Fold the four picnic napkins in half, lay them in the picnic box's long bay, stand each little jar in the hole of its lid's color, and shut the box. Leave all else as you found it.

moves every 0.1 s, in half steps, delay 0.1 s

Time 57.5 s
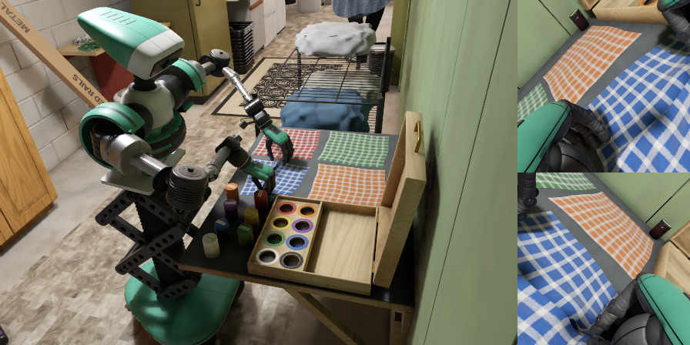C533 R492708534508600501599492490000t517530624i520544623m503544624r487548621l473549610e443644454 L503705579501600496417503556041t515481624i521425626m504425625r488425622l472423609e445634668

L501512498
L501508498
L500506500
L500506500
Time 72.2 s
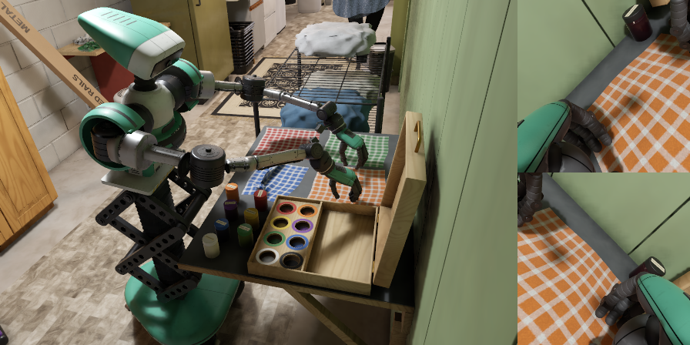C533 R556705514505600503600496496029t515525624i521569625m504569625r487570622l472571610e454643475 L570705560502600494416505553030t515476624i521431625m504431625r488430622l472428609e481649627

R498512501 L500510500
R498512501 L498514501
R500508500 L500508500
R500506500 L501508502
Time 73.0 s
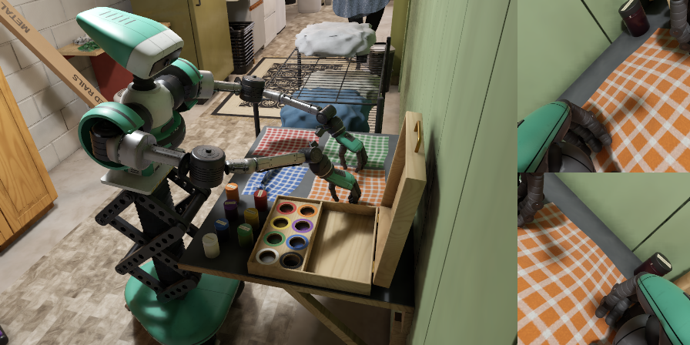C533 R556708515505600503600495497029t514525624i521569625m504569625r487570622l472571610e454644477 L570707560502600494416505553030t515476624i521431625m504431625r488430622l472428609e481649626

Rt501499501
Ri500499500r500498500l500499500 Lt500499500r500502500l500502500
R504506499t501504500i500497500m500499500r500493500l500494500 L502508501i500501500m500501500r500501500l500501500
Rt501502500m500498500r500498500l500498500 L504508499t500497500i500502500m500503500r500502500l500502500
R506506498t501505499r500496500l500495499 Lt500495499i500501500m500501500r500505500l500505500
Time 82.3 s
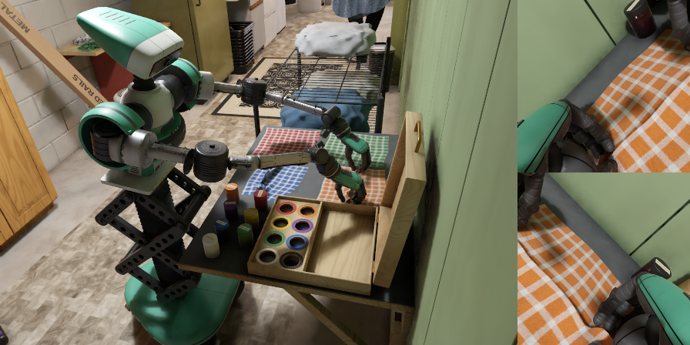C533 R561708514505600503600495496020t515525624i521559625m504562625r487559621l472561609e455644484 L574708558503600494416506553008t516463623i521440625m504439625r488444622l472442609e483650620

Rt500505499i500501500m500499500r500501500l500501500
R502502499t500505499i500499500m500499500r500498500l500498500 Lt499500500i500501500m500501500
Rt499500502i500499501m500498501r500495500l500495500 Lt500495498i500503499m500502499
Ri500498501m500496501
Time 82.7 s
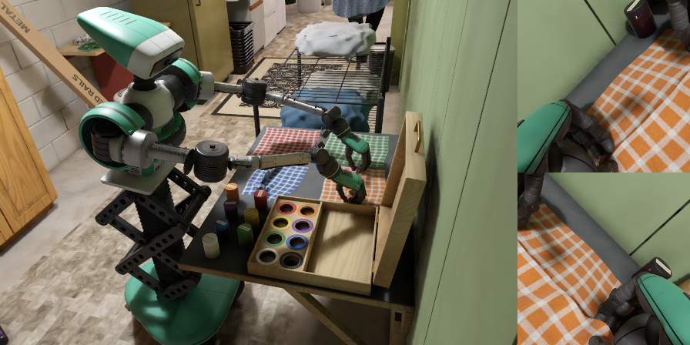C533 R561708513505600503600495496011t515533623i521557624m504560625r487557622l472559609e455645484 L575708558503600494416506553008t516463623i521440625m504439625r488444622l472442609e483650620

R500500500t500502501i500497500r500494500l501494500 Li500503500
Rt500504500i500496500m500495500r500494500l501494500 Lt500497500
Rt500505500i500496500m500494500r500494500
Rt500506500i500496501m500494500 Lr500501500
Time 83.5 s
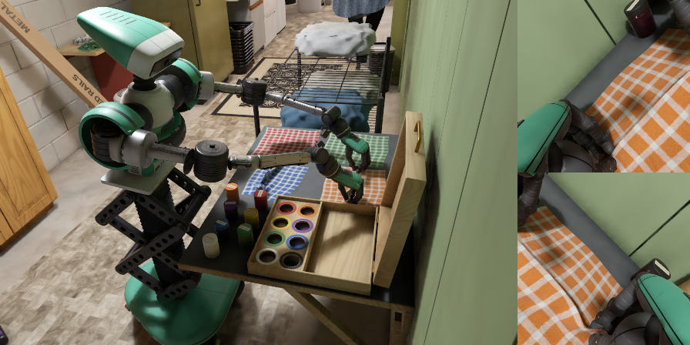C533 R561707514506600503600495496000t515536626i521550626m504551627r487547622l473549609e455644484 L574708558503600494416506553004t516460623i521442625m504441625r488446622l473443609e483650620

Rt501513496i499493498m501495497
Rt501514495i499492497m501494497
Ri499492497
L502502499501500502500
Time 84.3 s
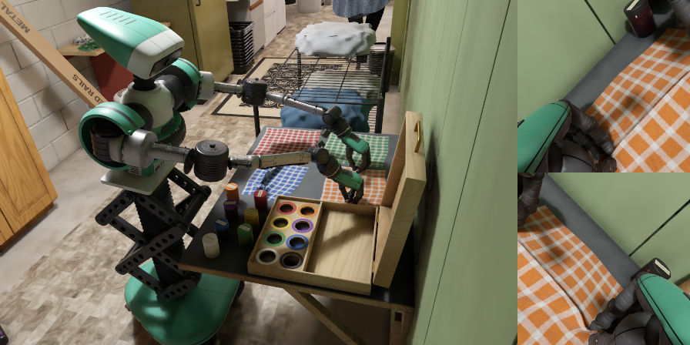C533 R561707513505600503600495496000t515536626i521549625m504551626r487547622l473549609e455644484 L575708558502600495416504554003t516460623i520443625m504441625r488446622l473444609e483650620

hold
R500504500501500502500 L500502500501498502500i500503499r500501500
Ll500501500
R500504500501500502500
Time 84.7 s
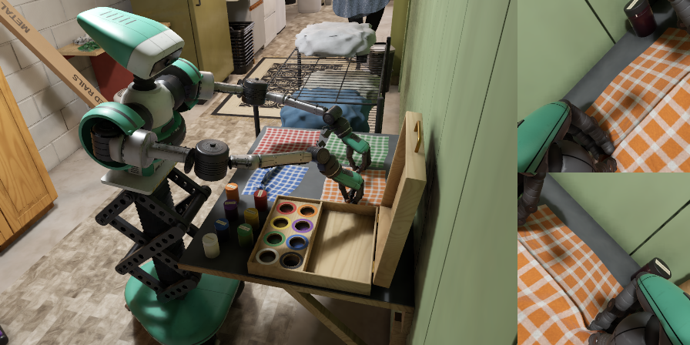C533 R561707513504600503600496496000t515536626i521549625m504551626r487547622l473549609e456644485 L575708558501600495415503553003t515460623i521443625m504442625r488446622l473444609e484649619

hold
hold
Rm500494498
R498502501t501516495 L500500500t500495498i500503499m501502499
R498498501i499493498 L500498500t500494498
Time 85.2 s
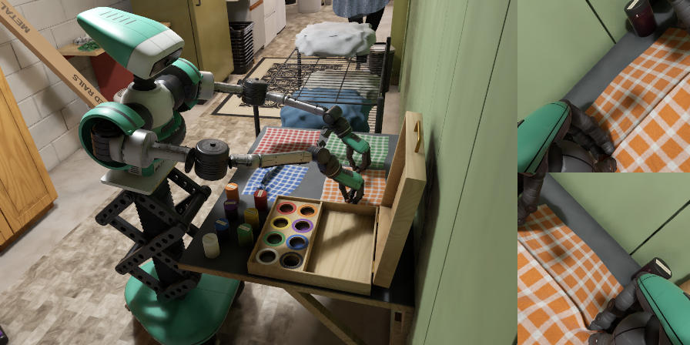C533 R561707514503600503600497496000t515536626i521549625m504551626r487547622l473549609e456644486 L575708558501600495415503553003t515460623i521443625m504442625r488447622l473445609e484649619

R498496499i499493497 L500494500
R499494498 L500492500
R500492500t501516495 L501492502
R501492502 L501490502
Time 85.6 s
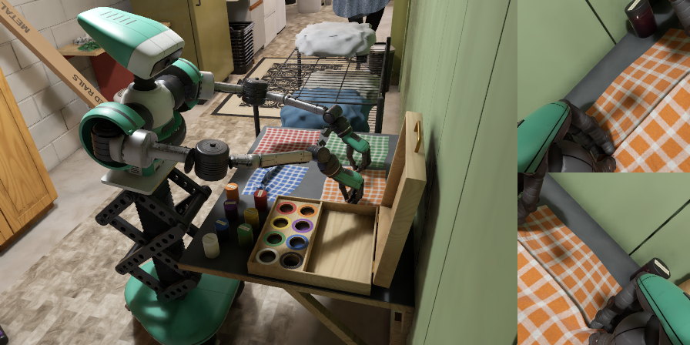C533 R561707513503600503600497496000t515536626i521550626m504551627r487547622l473549609e456644485 L575707558501600495415503553002t515459623i521443625m504442625r488447622l473445609e484649619

R499490502 L500488500
R498486501 L500486500
R498482499 L498482501
R498478499 L498478501
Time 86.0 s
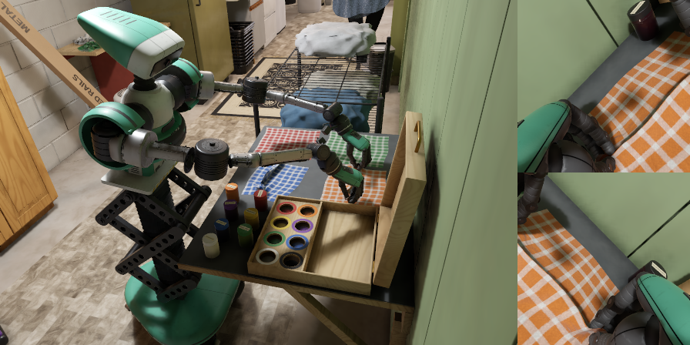C533 R561704513503600503600497496000t515537626i522551626m504551627r487547622l473549609e456643484 L575704558501600495415503553001t515459622i521443625m504442625r488447622l473445609e484648620

R498478501 L498478501
R498480501 L498480501
R498480501 L498480501
R498478501 L498478501
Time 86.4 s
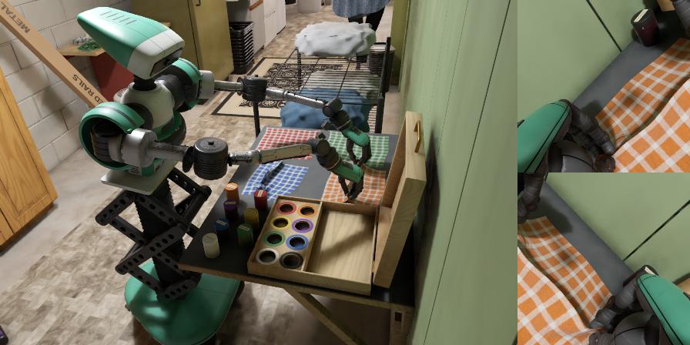C533 R560700514503600503600497496000t515537626i522551626m504550627r487547622l473549609e456641482 L574700558501600495415503553001t515459622i521443625m504442625r488447622l473445609e484647621

R498478501 L498478501
R498482501 L498482501
R498488501 L498488501
L500494500
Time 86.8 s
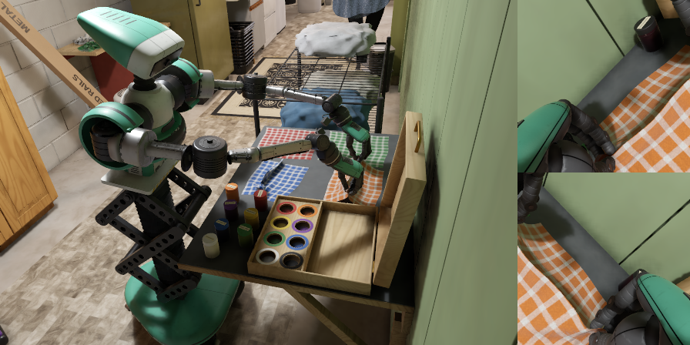C533 R560696514503600503600497496000t515537626i522551626m504550627r487547622l473549609e456639480 L574696558501600495415503553001t515459622i521443625m504442625r488447622l473445609e484645622

R500496500
R500498500
hold
hold
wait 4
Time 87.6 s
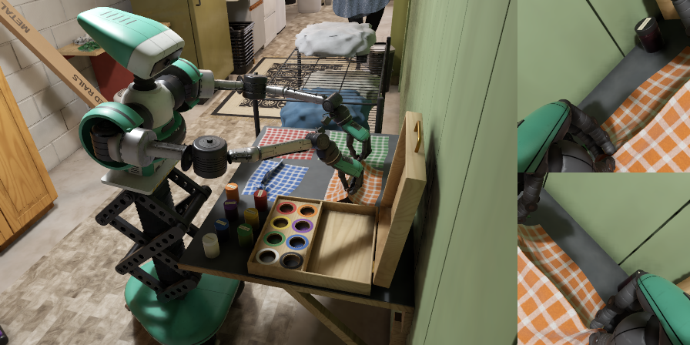C533 R560696514503600503600497496000t515537626i522551626m504550627r487547622l473549609e456638480 L574696558501600495415503553001t515459622i521443625m504442625r488447622l473445609e484645622

R498496501 L498496501
R498490501 L498490501
R499482498499502498500 L498482501499500498500
R498476499499502496500 L498476501499500496500
R498470499499500496500 L498468501497500497500e500484515
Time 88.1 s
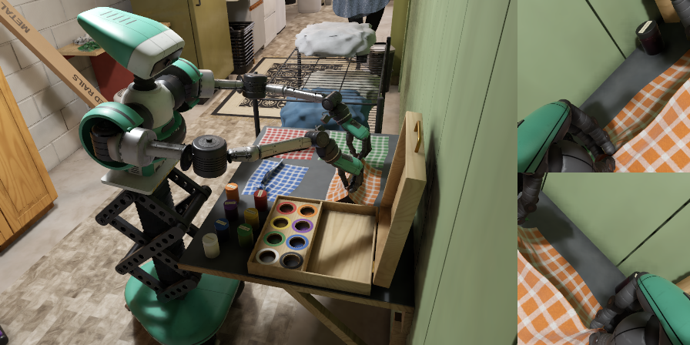C533 R560693514504600503600496495000t515537626i522551626m504550627r487547622l473549609e456638479 L574693558502600495415504553001t515459622i521443625m504442625r488447622l473445609e484645623

R498464499500500494500 L499462502497500497500
R498460501500500494500 L499458502496500495500
R496458501500500494500 L496458501496498495500
R496456501501502496500 L496458501496498495500
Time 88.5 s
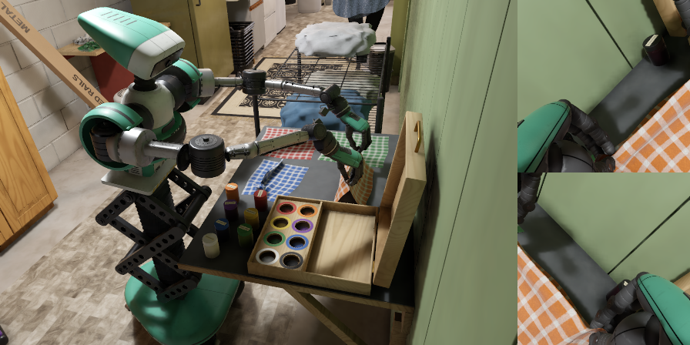C533 R560686514508600503600492495000t515537626i522551626m504550627r487547622l473549609e455635475 L574685559505600493415508553001t515459622i521443625m504442625r488447622l473445609e483642626

R498456499499502496500 L496458501496500495500
R497460497498500494500 L498458499496500495500
R496460495500500492500 L496458495496498495500
R494460487500502492500 L495460489496498495500
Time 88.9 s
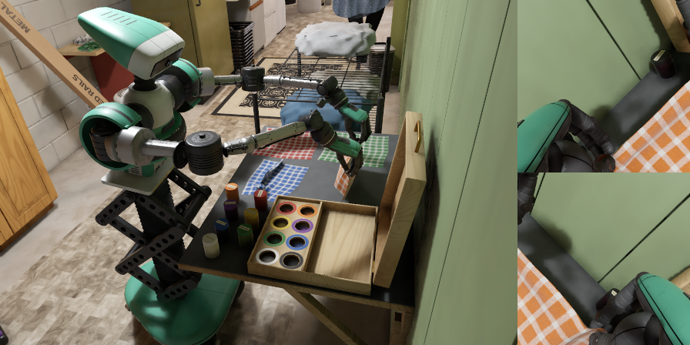C533 R559677513513599502599487495000t515537626i521551626m504550627r487547622l473549609e454631472 L573677558509599490415513552001t515459622i521443625m504442625r488447622l473445609e483640629

R493460481500502492500 L493460483496498493500
R491464476500502492500 L491462476495498491500
R489466470499502490500 L491464469495498489500
R489466464499504488500 L490466465493498490500
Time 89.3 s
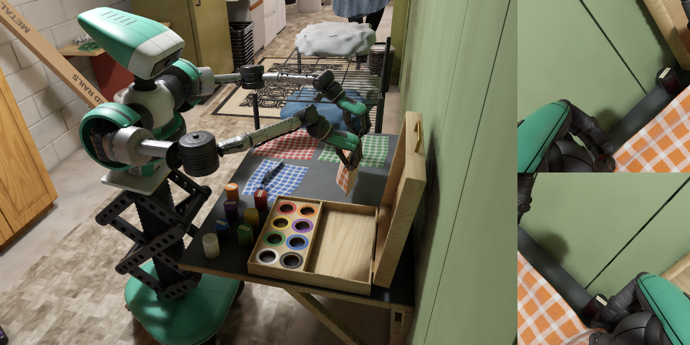C533 R558669509519598502598481493000t515537626i521551626m504550627r487547622l473549609e452627466 L572669554515598488415519550001t514459622i521443625m504442625r488447622l473445609e482638630

R489470462499504490500 L489470462493498492500e503490495
R488476458500502492500e479502462 L490476457495498491500
R489480453500500492500 L490480453495498491500
R489490449500500492500 L489488447496498493500
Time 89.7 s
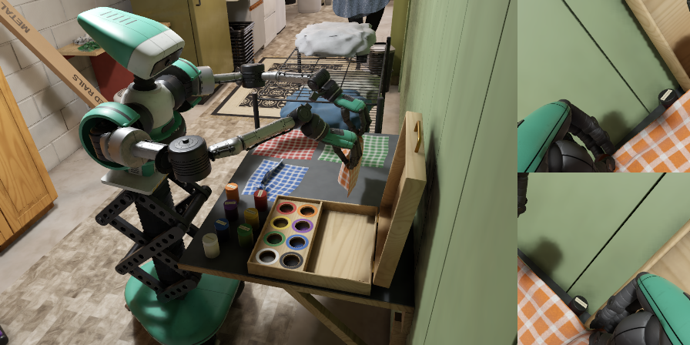C533 R556663500527596501596473491000t515537626i521551626m504550627r487547622l473549609e448626458 L570663546522596484416527547001t514459622i521443625m504442625r488447622l473445609e483636629

R491492446500502492500 L488492443496498495500
R490498443500502494500 L490498443496500495500
R489500441501500496500 L490500443498500494500
R489500441499500496500 L489500441498500494500
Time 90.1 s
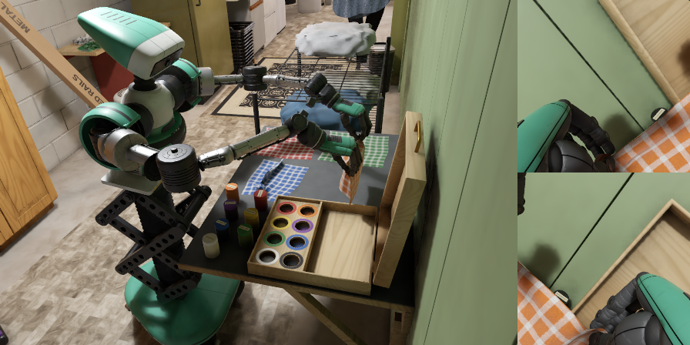C533 R555662489532595500594468490000t515537626i521551626m504550627r487547622l473549609e442627449 L569661534526595481417532546001t514459622i521443625m504442625r488447622l473445609e485637623

R489498441498502494500 L488500439496498495500e510498462
R489500441500502494500 L489500441496498495500
R489500441500500494500 L489498441498500494500
R487500441498500494500 L489500441498500494500
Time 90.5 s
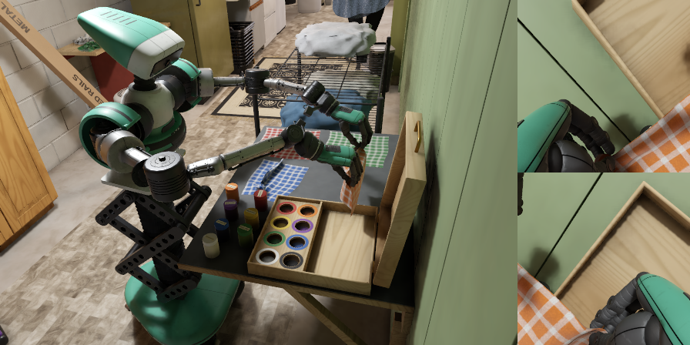C533 R553662476536593500593464490000t515537626i521550626m504550627r487547622l473549609e436628443 L567661521530593480418536544001t514459622i521443625m504442625r488447622l473445609e487637615

R489500441499502496500 L489500441496500495500
R489500441501502496500 L489500441496498495500
R489498441500500494500 L490500443496498495500
R489500441498500494500 L489500441498498494500
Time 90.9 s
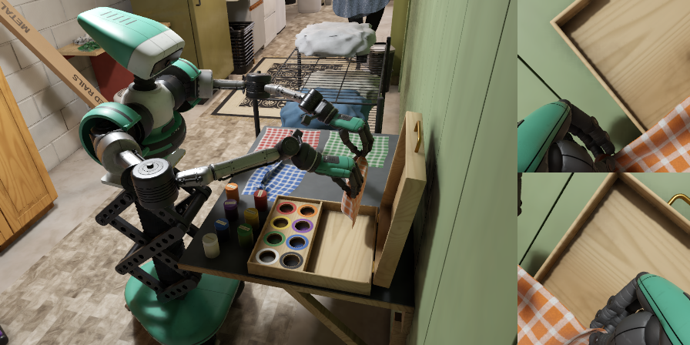C533 R551662463539592499591461489000t515537626i521550626m504550627r487547622l473549609e430629437 L565662509533592478419539543001t514459622i521443625m505442625r488447622l473445609e488638606

R489500441498502494500 L489498441498500494500e501496452
R489500441500502494500 L489498441496500495500e499494452
R489498441500500494500 L490498443496500495500
R490498443498500494500 L490500443496500495500
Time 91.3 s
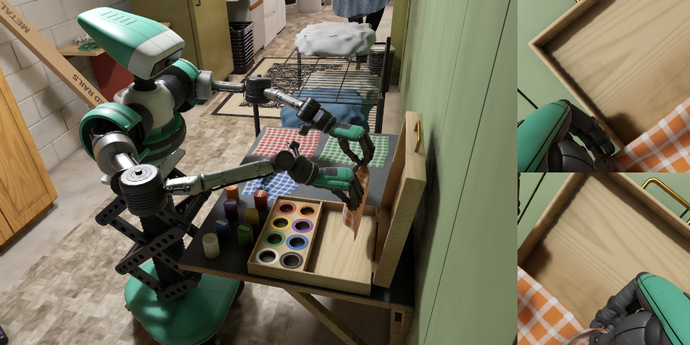C533 R549662451543590498589457489000t515537626i521550626m504550627r487547622l473549609e424630433 L563662496536590477420543542001t514459622i521443625m505442625r488447622l473445609e488638596

R490500445499502496500 L490500445498498494500
R490500453501502496500 L492500452498498494500
R493500462 L493498462
R495500474499500496500 L495498474
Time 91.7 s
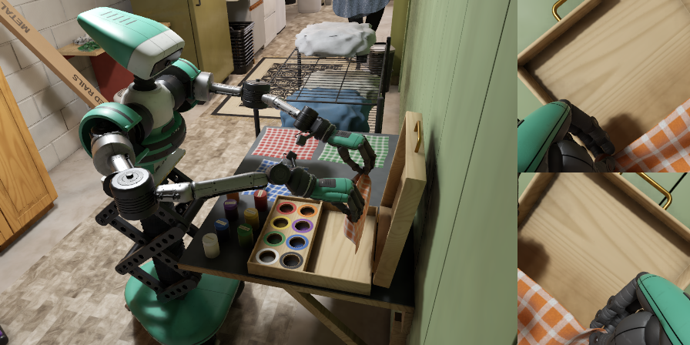C533 R547662440546589498588454489000t515537626i521550626m504550627r487547622l473549609e419630430 L561662485540589476421546541001t514459622i521443625m505442625r488447622l473445609e486639585

R497498484 L496496485498500499500
L498498494
R499498498
L500500500
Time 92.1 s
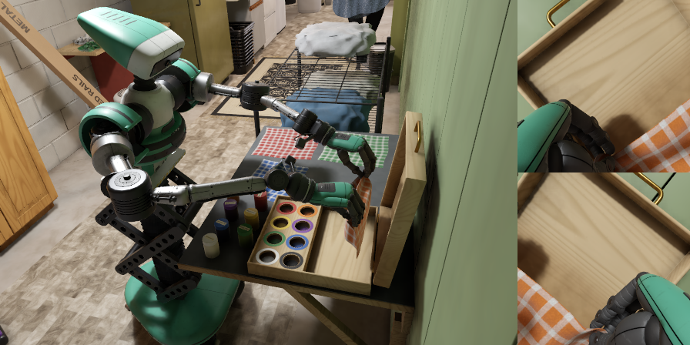C533 R546662437547588497587453489000t515537626i521550626m504550627r487547622l473549609e418631430 L561661482540588475421547540001t514459622i521443625m505442625r488447622l473445609e486639582

hold
hold
hold
hold
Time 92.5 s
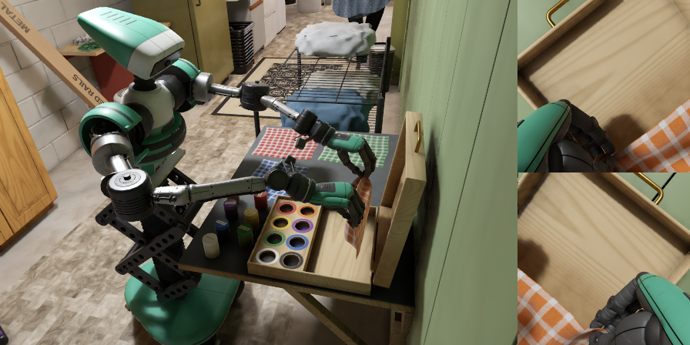C533 R546662437547588497587453489000t515537626i521550626m504550627r487547622l473549609e418631430 L561662482540588475421547540001t514459622i521443625m505442625r488447622l473445609e486639582

R498498501
hold
hold
hold
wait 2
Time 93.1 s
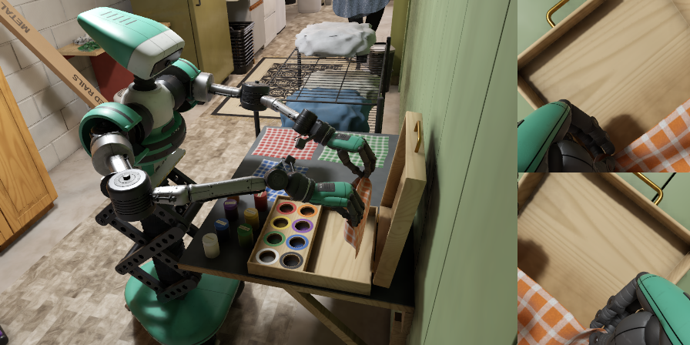C533 R546661437547588497587453489000t515537626i521550626m504550627r487547622l473549609e418631430 L561662482540588475422547540001t514459622i521443625m505442625r488447622l473445609e486639582

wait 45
R495498504 L494500502
R487500506501500502500 L487500504
R473500508501500504500 L473500508502500501500
R464500511501500504500 L464502513504500505500e507498523
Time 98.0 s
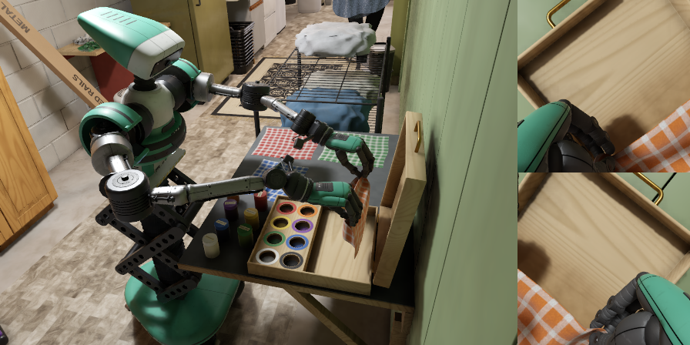C533 R545662437547588497588453489000t515537626i521550626m504550627r487547622l473549609e417631429 L559662483540588475421547540001t514459622i521443625m505442625r488447622l473445609e486639583

R454500513500500506500 L452502514504500505500e506498529
R447504518500500506500 L448502515504500505500
R445502518502500506500 L446504516504500507500
R445504518502500508500 L444504516504500507500
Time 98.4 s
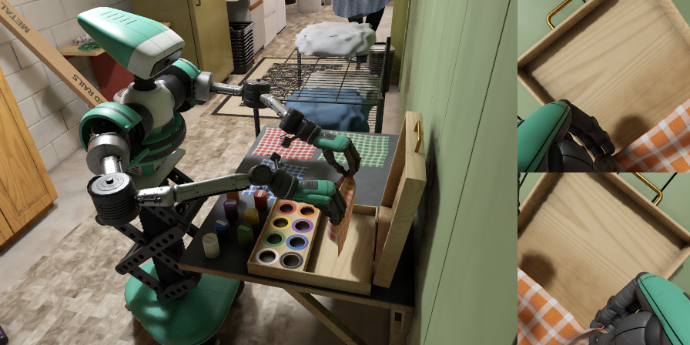C533 R534662440544590497589456488000t515537626i521550626m504550627r487547622l473549609e410630426 L549662485537590477420543541001t514459622i521443625m505442625r488447622l473445609e487639588

R446504516502500508500 L444504516502500508500
R447504518500498508500 L446504516502500508500
R447502518500498508500 L446504516504500507500e503498518
R449502517502500508500 L446504516504500507500
